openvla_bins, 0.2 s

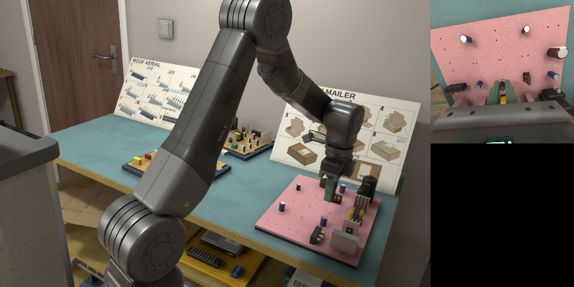R 310 140 936, -3 91 41, 58 -31 75, 12. Base. Camera 568, 3 -91 -41

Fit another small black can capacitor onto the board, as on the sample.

105 114 135 127 151 138 17 128 128 128
